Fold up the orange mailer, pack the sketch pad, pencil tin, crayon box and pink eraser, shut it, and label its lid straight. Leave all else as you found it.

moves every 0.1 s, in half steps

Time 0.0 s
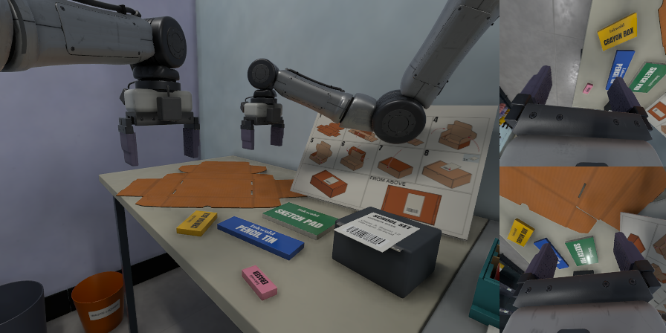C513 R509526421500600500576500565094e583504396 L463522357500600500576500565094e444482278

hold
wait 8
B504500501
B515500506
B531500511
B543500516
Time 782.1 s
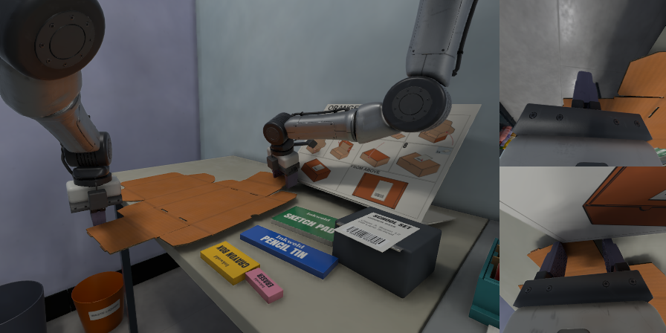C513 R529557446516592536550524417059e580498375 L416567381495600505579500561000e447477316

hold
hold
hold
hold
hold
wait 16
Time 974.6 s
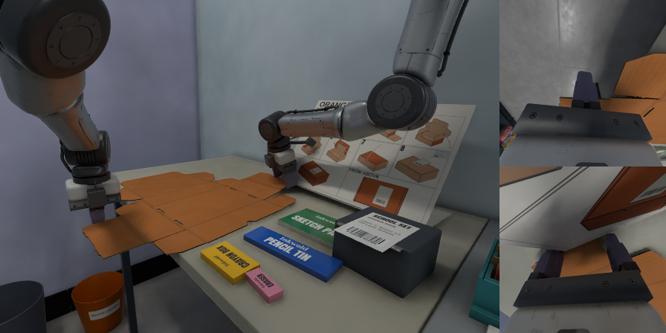C513 R529556446524594523535513407074e574497377 L414567383495600505579501561000e447476319

R493488498
R493488498
R493488498
hold
hold
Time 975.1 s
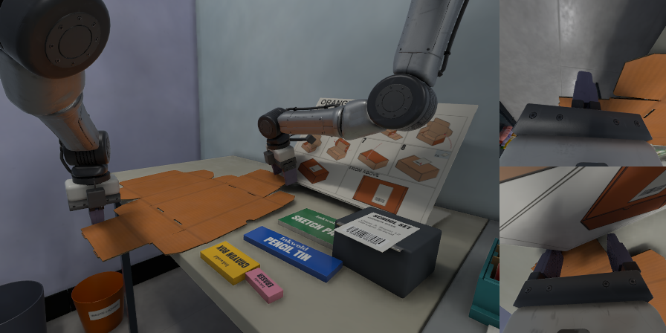C513 R529554445524594523534514407074e574497377 L414567382495600505579501561000e447476319

hold
hold
hold
hold
hold
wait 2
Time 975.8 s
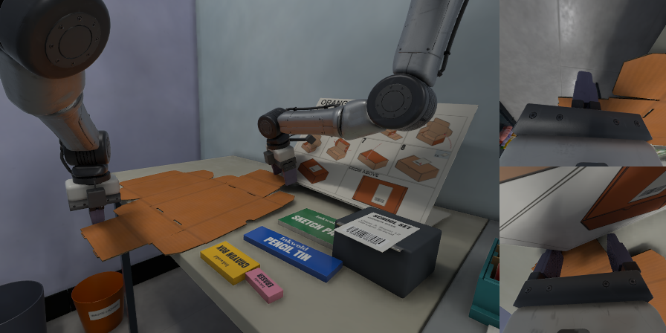C513 R528554445524594523534514407074e573497377 L414567382495600505579501561000e447476319

hold
hold
hold
hold
hold
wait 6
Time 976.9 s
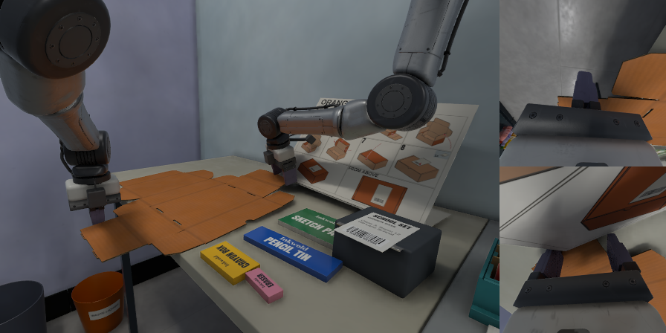C513 R528554445524595523534514407074e573497377 L414567382495600505579501561000e447476319

hold
hold
hold
hold
hold
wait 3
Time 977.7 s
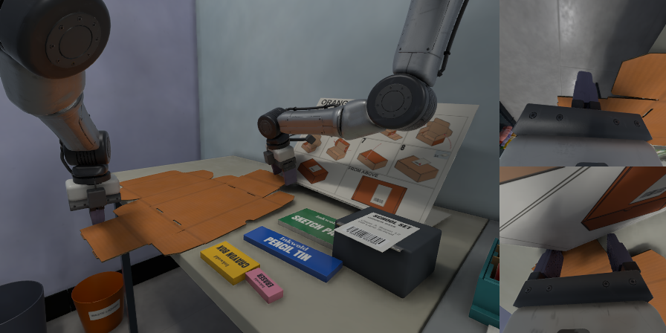C513 R528554445524595523534514407074e573497377 L414567382495600505579501561000e447476319

hold
hold
hold
hold
hold
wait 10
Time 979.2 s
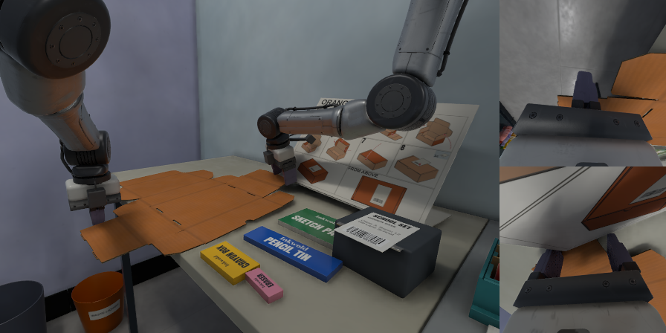C513 R528554445524595522534513407074e573497377 L414567383495600505579501561000e447476319

hold
hold
R494500508
R489500515503508505500
R486500520
R484502520504508507500
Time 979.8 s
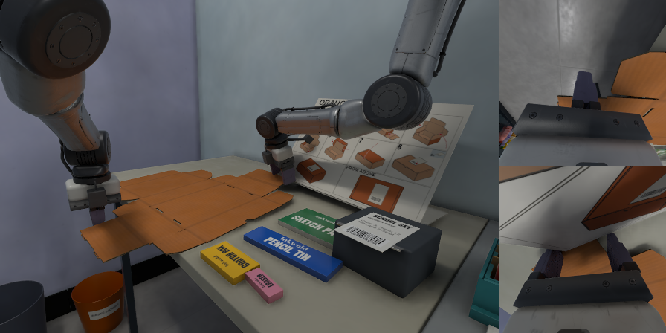C513 R527554447524594522535513407074e572497379 L414567383495600505579500561000e447476319

R484502520
R486502520
R484500520504512507500
R484500520
R484500520506512509500
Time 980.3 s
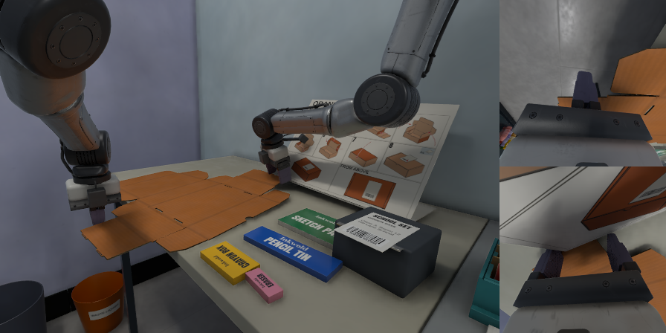C513 R524555452524594522538512408074e569496384 L414567383495600505579500561000e447476319

R484500520
R485500522504514509500
R485502522
R483500523
R485502522506516509500
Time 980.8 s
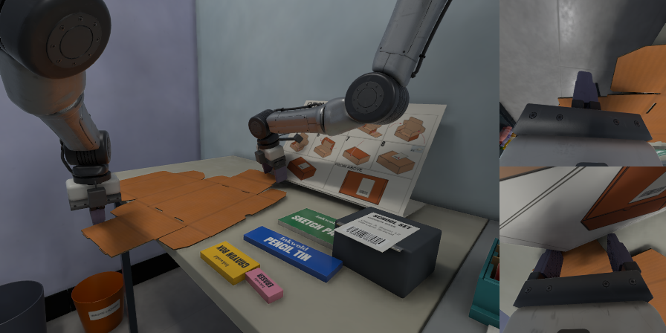C513 R522556456524594523541511409074e566495388 L414567383495600505579500561000e447476319

R485500522507516511500
R485500522
R489500515
hold
hold
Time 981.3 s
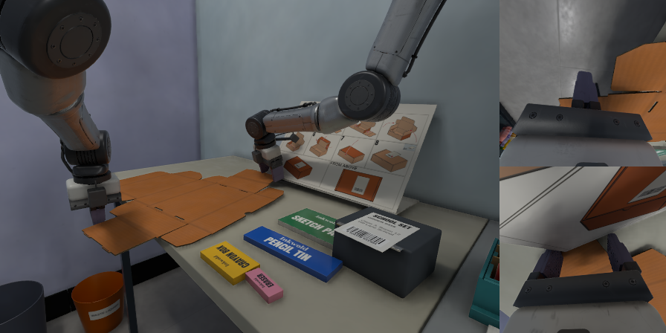C513 R519556459524594523543511410075e564494392 L414567383495600505579500561000e447476319

hold
hold
hold
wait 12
R491500506
R488500511505518511500
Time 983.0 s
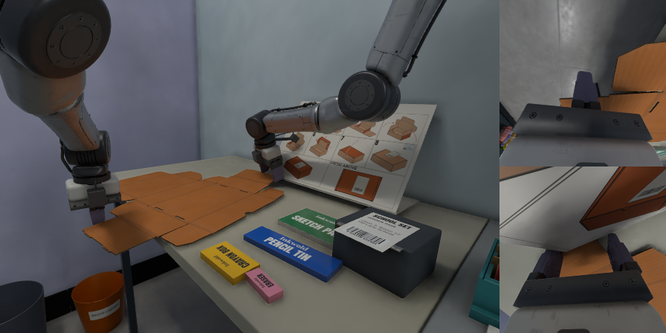C513 R520556460524594523542511410075e564494392 L414567383495600505579501561000e447476319

R487498514
R487498516507518511500
R488498517
R486496518
R486496520
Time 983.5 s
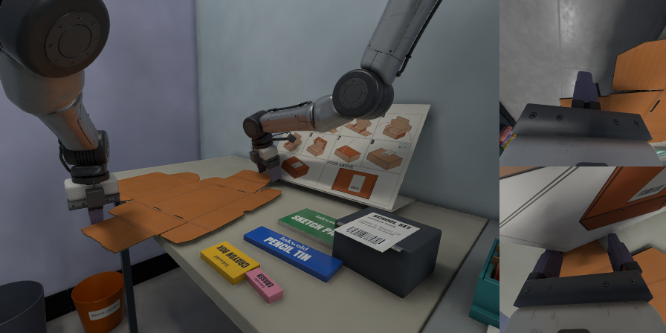C513 R517557461524595522543510410076e561493394 L414567382495600505579501561000e447476319

R486496520509516512500
R487496522
R487496522
R487496524
R488496526
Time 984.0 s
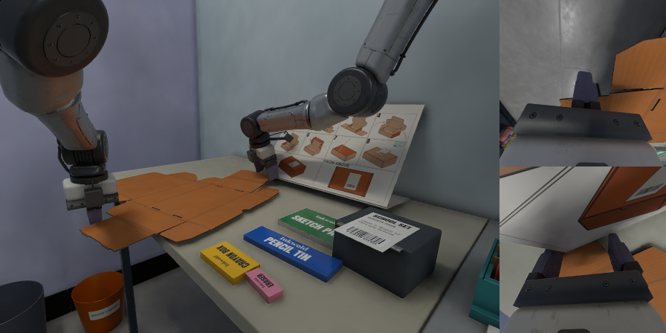C513 R515557463524595521543510410077e559492397 L413567382495600505579501561000e447476319

R488496526511514512500
R486496528
R488496526
R490498525
R492498525507512511500
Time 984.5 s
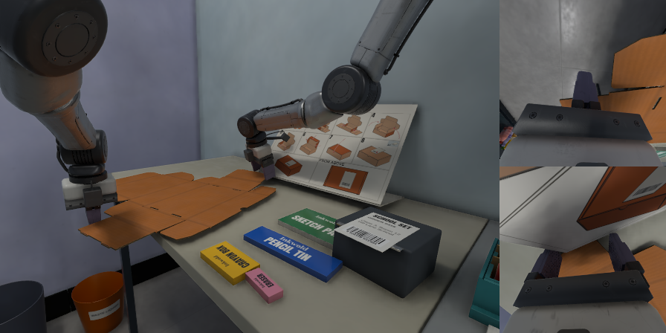C513 R513556466524595522542511410079e557490399 L412566382494600505579501561000e447476319

R492498525
R492498527509510510500
R489498523
hold
R495500503501510506460
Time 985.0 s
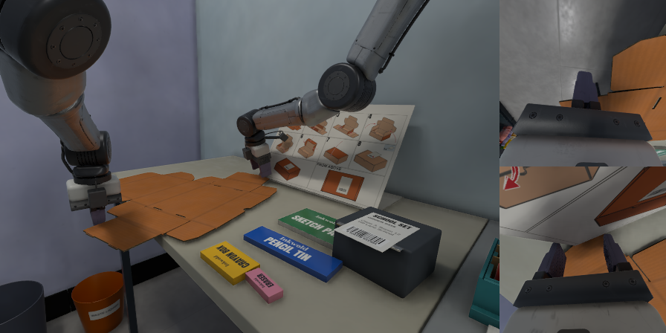C513 R511556470521595525539515409059e555489402 L415567383495600505579500561000e447476319

R501502496500504502460
R502500500500502502460
R501502498500502500460e507502502
Re505500505
hold
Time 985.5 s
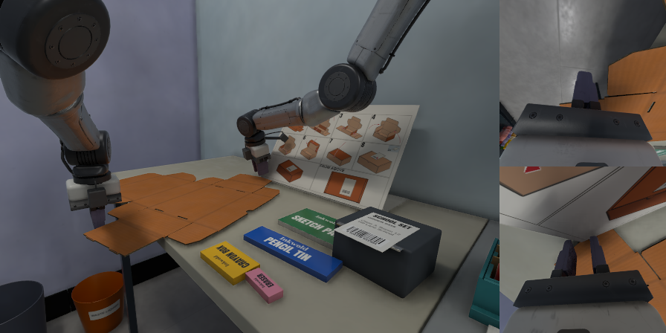C513 R511556470521595524537515409021e556489402 L415567383495600505579500561000e447476319

L500500500
hold
hold
hold
hold
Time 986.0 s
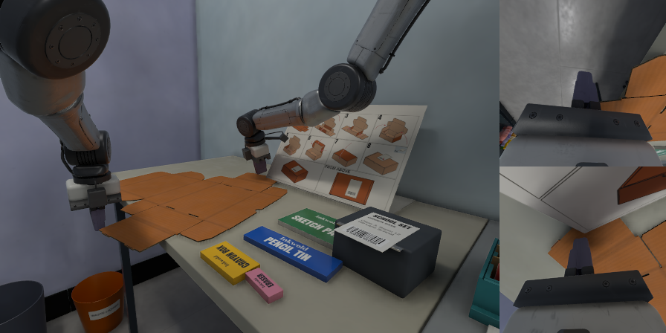C513 R511556470521595524537515409000e556489402 L415567383495600505579500561000e447476319

hold
R503500479500498500500 L494466501
R506500459500496500500 L496438499
R514504447500494500500 L523442476
R523504453500494500500 L564474449e487508408
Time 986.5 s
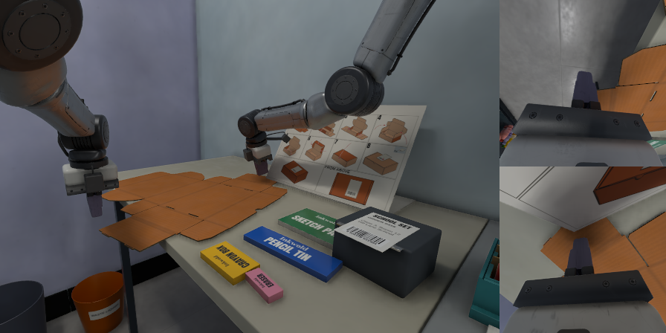C513 R512556464520595525540516409000e559492396 L415558382495600505579501561000e443476310

R535506458500494500500 L590494438
R538506462500494500500 L591500436
R534506463500494500500 L589500436
R536506464500494500500 L587502437
R538506462500494500500 L589502436
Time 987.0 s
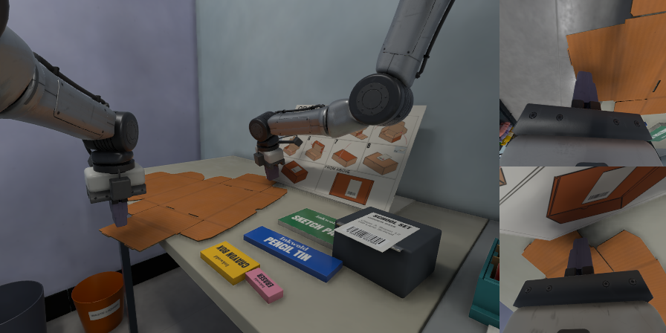C513 R521558453518595526544516412000e569496385 L437557366495600505579501561000e445479288

R538506464500494500500 L590502438
R536506464500496500500 L588502439
R536506464500496500500e544506468 L582508440e522502447
R539506467500494500500 L558540459e525510475
R539506476500494500500 L528568481e528518503
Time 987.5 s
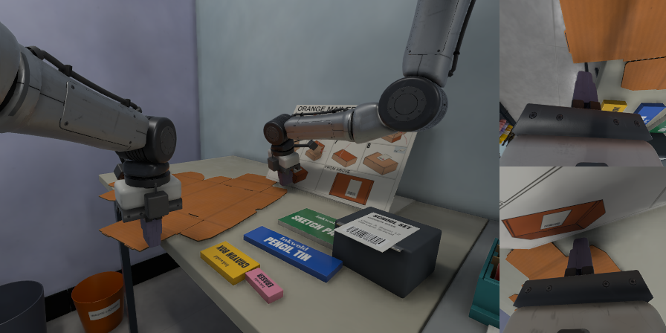C513 R531559444517595527549516414000e580498376 L458560351495600505579501561000e451480274

R531504492 L506556499e518516514
R520500507 L493522506
R514500513 L484500510
R514500515 L484498512
L482500519
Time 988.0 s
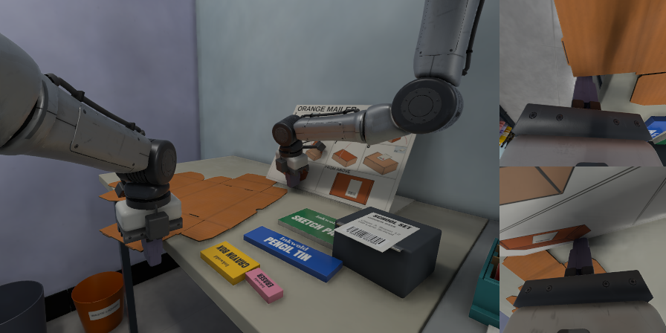C513 R535559443516595527550516415000e585498374 L457567351495600505579501561000e453483277

R514500513501500498500 L477500524
L471500532
L471500534
L471500534
L474498535
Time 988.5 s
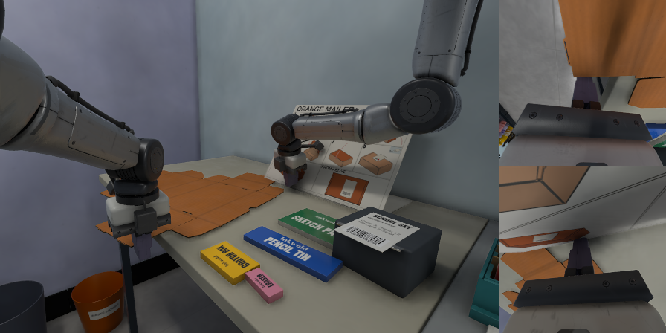C513 R533559443514595527551517415000e584498375 L450567356496600505579501561000e452483283

L474498535
L476498537
L474500537
R536510512 L476500537
L487498530
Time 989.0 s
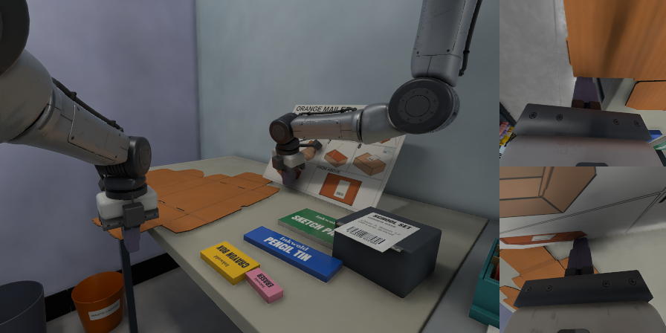C513 R531558443513595527551518416000e584498375 L442567362496600504579501561000e450482289

L497498521
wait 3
L507500513
hold
hold
L504500516
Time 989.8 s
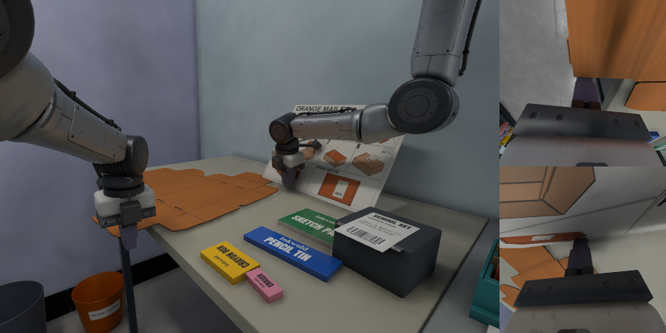C513 R531558443513595528551518416000e584498375 L441567363495600504579501561000e450482290

L499500521
L496500524
L494498526
L494498526
L494498526
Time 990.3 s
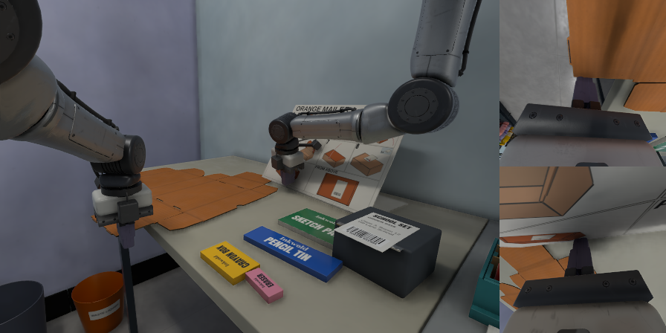C513 R531558443512595528551518416000e584498375 L438567365496600504579501561000e450482293

L495500528
L496500526
L498498525
hold
hold
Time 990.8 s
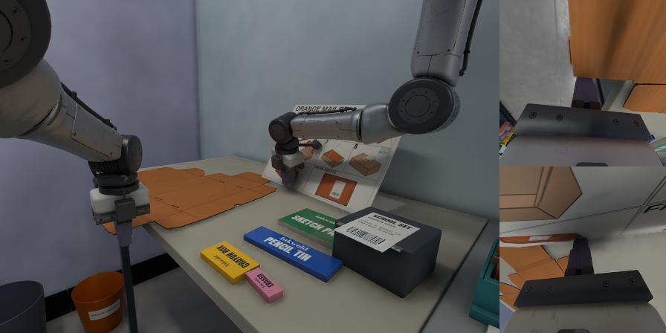C513 R531558443513595527551517416000e584498374 L436567367496600504579501561000e450482295

hold
R546512517
R546508517 L507500519
R546506517 L505500519
R546502517
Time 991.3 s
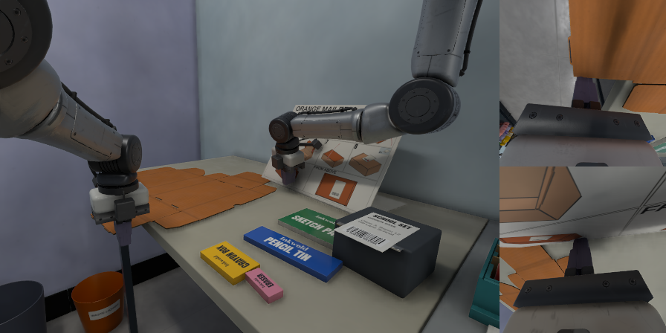C513 R531557442513595527551517416000e584498374 L436567367496600504579501561000e449482296

R544502518 L505498519
R542502518 L505498519
R542500518 L505498519
R540498519 L507500519
R540496519 L505500519
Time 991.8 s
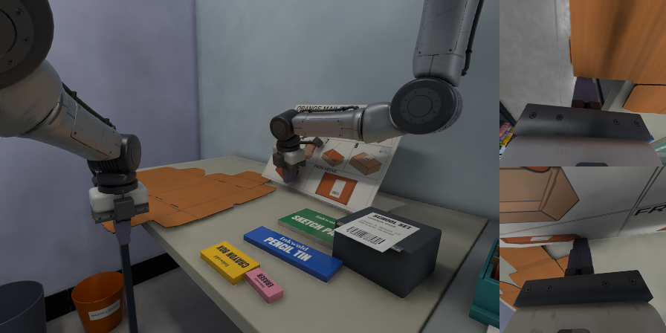C513 R532556442513596527551517415000e584498374 L435567368495600504579501561000e449482296

R538496519 L507500519
R536498520 L506500517
R532498521 L506500517
R530498519
hold
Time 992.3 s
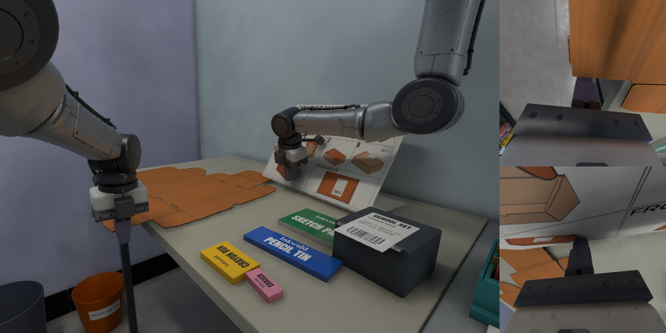C513 R534554442514596526550516415000e585498373 L435567369495600504579501561000e449482297

hold
R525504518
hold
hold
hold
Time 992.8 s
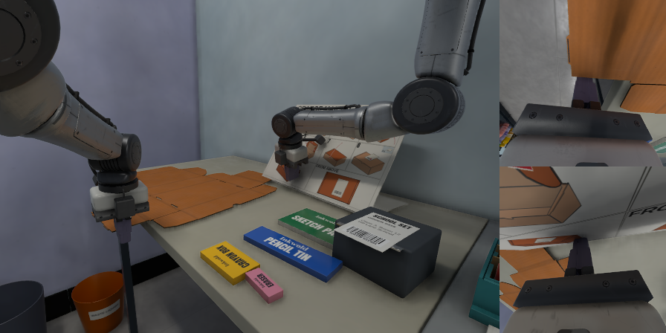C513 R534554442515595526550516415000e585498373 L435567370495600505579501561000e449482297

hold
hold
hold
hold
hold
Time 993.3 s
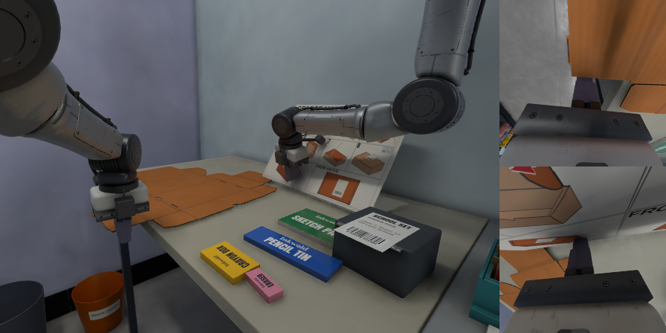C513 R534554443515595526550516415000e585498373 L435567370495600505579501561000e449482297

hold
hold
hold
hold
hold
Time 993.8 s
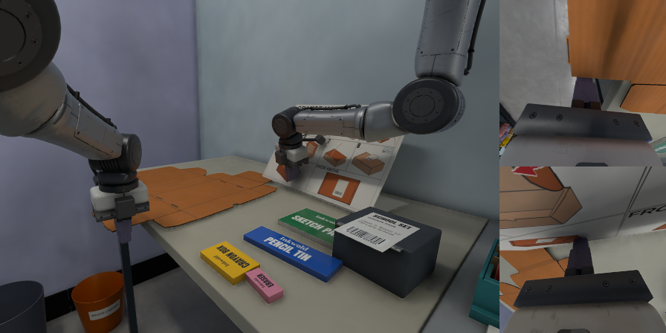C513 R534554443515595526550515415000e585498373 L435567370495600505579501561000e449482297

hold
L500500516
L493500522
R521502519 L487500530
L485500531
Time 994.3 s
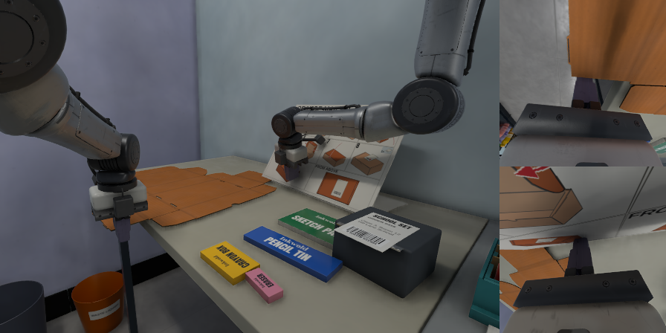C513 R534554443514595526550516415000e585498374 L433567371495600505579501561000e449481300

R527502518 L487498530
L488498528
L487500530
R529504517 L487500530
L487498530
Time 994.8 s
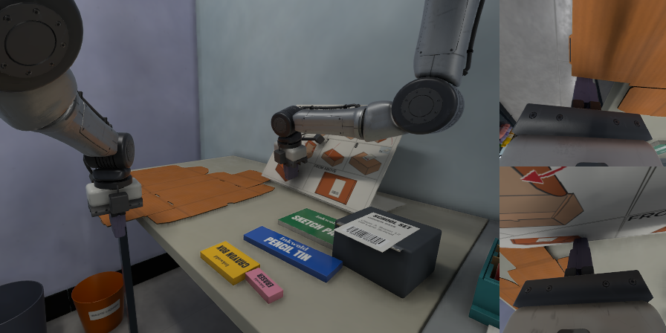C513 R533553443514595526550516415000e585498374 L429567376496600504579501561000e449481306

L487498530
L487498532
R533504518 L487500530
L487500530
L487498530
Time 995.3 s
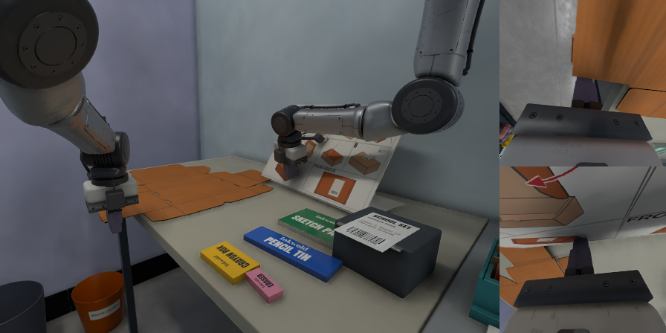C513 R533553443513595527550516415000e585498374 L425567381496600504579501561000e449480312

L487498530
R535506518 L488500528
L493500522
L498498517
hold
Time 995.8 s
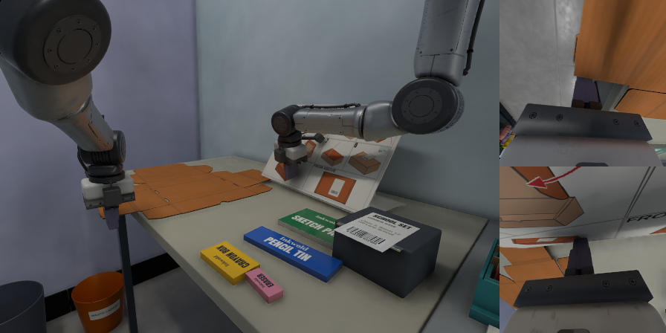C513 R533553443513596526550516415000e585498374 L422567384496600505579501561000e449478317

hold
hold
hold
hold
hold
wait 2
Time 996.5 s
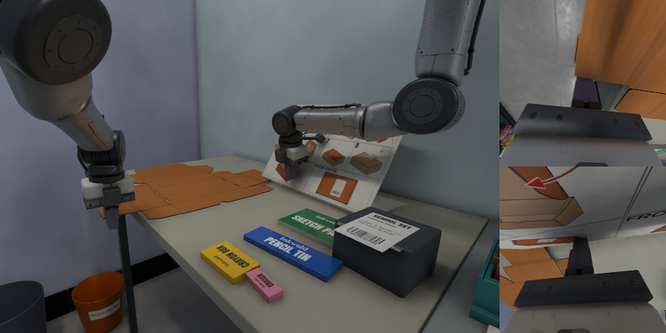C513 R534553443514596526550516415000e585498374 L422567384496600505579501561000e449478317

hold
hold
hold
hold
hold
hold
